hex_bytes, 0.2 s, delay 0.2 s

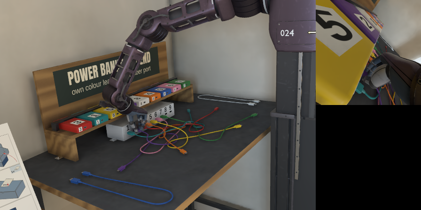R -114 450 1210, 6 100 6, 62 -9 78, 6, tips 13 30 103, 18 52 106, 5 46 104, -8 35 48, -18 35 43. Base. Camera 1322, -2 29 96, 100 9 0

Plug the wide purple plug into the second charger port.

8117F78017A57FE7FEFFF8008008007FA7F27FB7FE7F0800800800800800800800800800800
